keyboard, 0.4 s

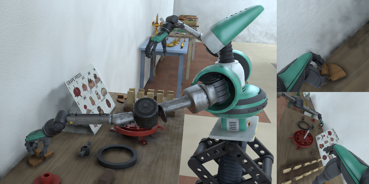R 125 349 1715, -1 100 0, -78 -1 -63, 96, tips 15 -12 123, 21 106 124, 4 106 125, -13 107 122, -28 104 102. L -397 666 1136, -13 99 4, 94 14 -32, 28, tips 14 -25 124, 25 -72 126, 6 -64 123, -10 -40 62, -21 -39 57. Base. Camera 697, 1 32 95, 100 -4 0

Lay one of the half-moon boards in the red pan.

L> d1 r4 q1 x15 thumb 1 -1 0 index 0 1 -1 ring 0 0 -3 little 0 0 -2
